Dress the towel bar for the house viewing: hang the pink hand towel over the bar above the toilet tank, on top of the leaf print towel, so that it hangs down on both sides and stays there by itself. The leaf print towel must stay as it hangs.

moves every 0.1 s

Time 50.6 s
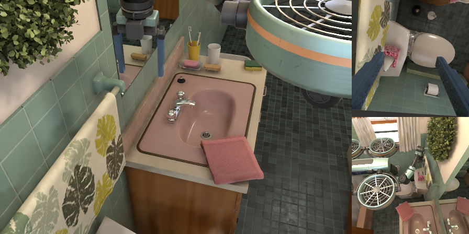C541 R476605414497600504599503486080e532576451

hold
hold
R500501500499500500500
R500502499498500500500
R500504498497500500500
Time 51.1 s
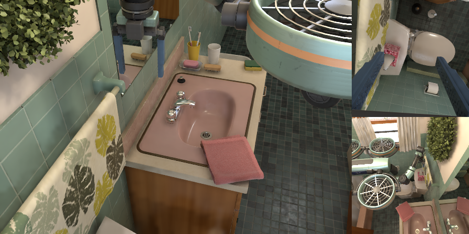C541 R476606414497600501599503486080e533576451

R499505498497500500500e497510504
R499506498495500500500e496513505
R499507497494500500500e497515507
R500508497493501500500e498516508
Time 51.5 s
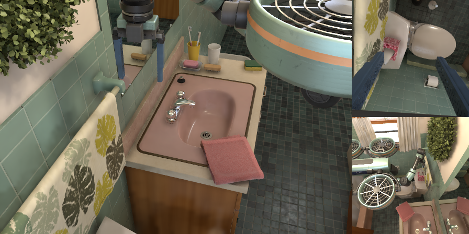C541 R476609412497600494599502486080e531582454

R500509497492501500500e498519509
R499508498490501500500e498522509
R499508498489502500500e499524510
R499509498488503501500e500527511
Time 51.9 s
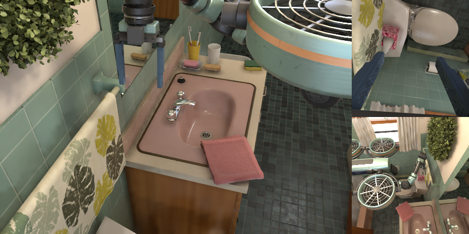C541 R475612411496597478599500483080e531591458

R499508498487504501500e500531510
R500507499486504501500e502532510
R499507501485505501500e503533509
R499506504485506501500e504536508
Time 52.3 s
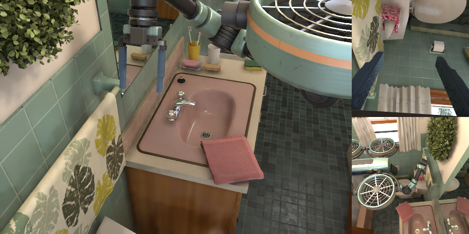C541 R475616411492590457597497476080e532605463

R499506506484507501500e507538507
R500505509482509501500e509540506
R500505512482510501500e512543504
R500505516482511501500e513543501
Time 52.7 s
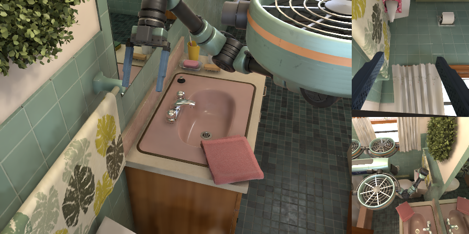C541 R475618416482575437593491464080e536623465

R500505519481513501500e516544499
R501507523480515501500e518545496
R503509527480515500500e520545493
R505511531480517499500e522543490
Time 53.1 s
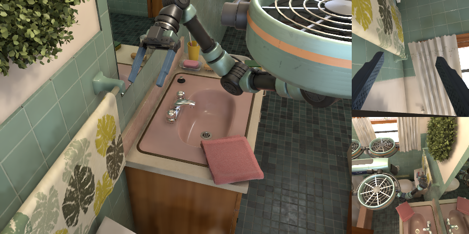C541 R476621427464553423582478447080e544643463

R507514534480518499500e524542487
R509518536481519499500e526541483
R512521538481520497500e526539480
R516525540480521496500e527536477
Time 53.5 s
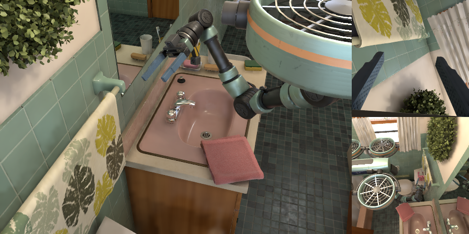C541 R481630444441530425563458434080e555662456

R520529540480522496500e529534473
R524532539481522495500e529531470
R528536537482522494500e528527469
R532540535482523493500e528524466
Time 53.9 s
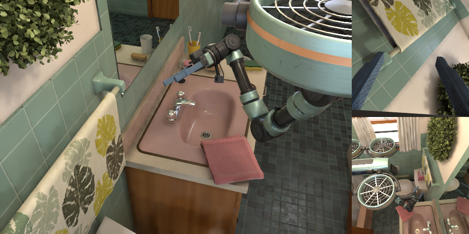C541 R493645461419515443535434433080e568676442

R536541532483522492500e528520464
R540543527484522491500e527516463
R544544522484522491500e526514461
R546545518484521491500
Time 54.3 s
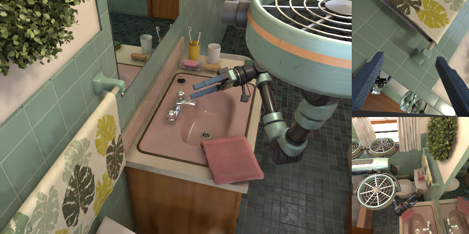C541 R512665473406515470504415447080e580684425

R548544513485520490500
R549542508486520489500
R550540503486519489500
R551538498487518489500e519497464
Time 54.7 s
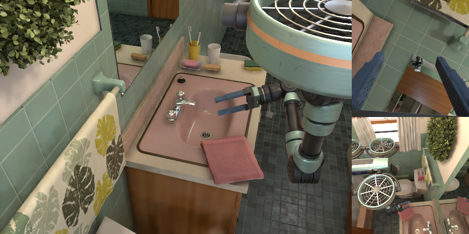C541 R535683475404526496476408470080e589686407

R550535494488516489500e519495465
R548531491489515490500e515494467
R546528489490514490500e512492469
R543524487490513490500e511491472
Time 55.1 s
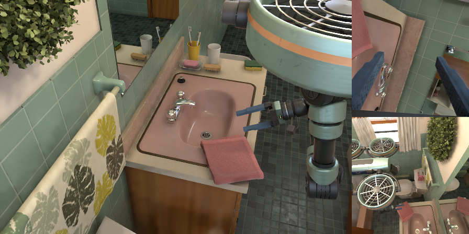C541 R556697471410542512458410494080e596683392

R540521486491512490500e510491474
R537518485492511491500e508491476
R534514485493509492500e507491479
R530512486494508493500e506491482
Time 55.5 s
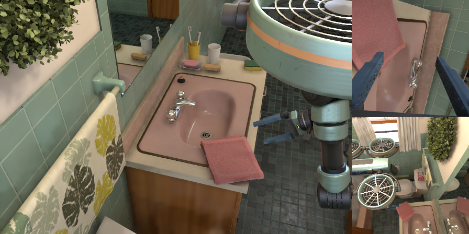C541 R572704464419555520447416512080e600679381

R525510487495507494500e504492485
R521507489495506495500e503493488
R517505491496504496500e503494491
R512504493498503497500e503495493
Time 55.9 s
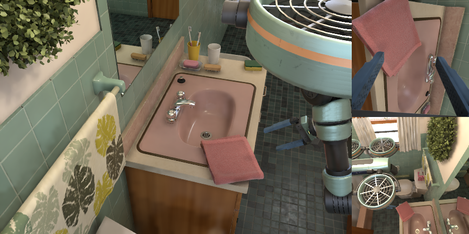C541 R581707459425562523442421522080e601675375

R508503495498502498500
hold
R500500500500500499500
hold
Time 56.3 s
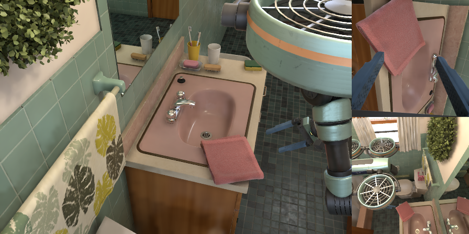C541 R582708458426563523441423524080e602675374

R500500500
hold
R501504499500501502480
R501512497502502504500
R502522495504504506500
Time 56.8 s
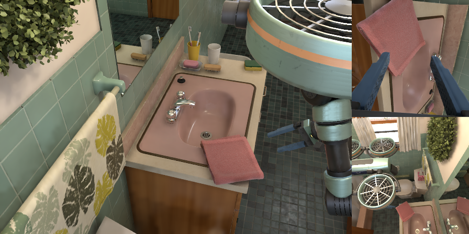C541 R583710458425561525444421524060e601674372

R504531493505507509500
R505537491505508512500
R505541490506508512500
R506541491506508512500
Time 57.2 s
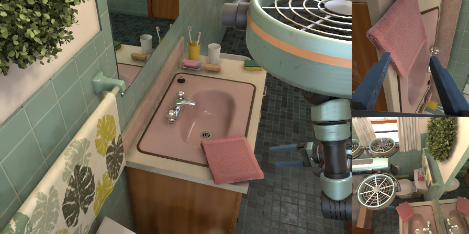C541 R585726454419545539461411522060e596674370

R506541490506509512500
R503539493506508511500
R495533499506505510500
R487524505506503508500
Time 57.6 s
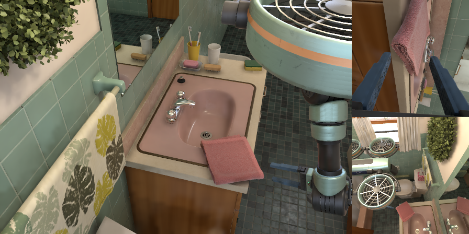C541 R585743451418525551480403516060e595679379

R482515509505501505500
R481506511504500503500
R483500511
R485495509
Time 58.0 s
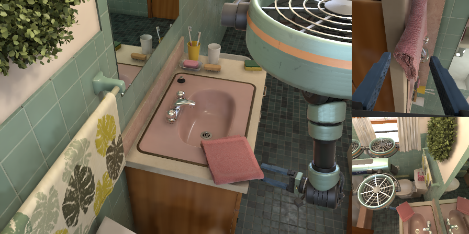C541 R577746456417517554486401509060e593681384

R488491507500500500500
R490489505
R491488506
R491490506
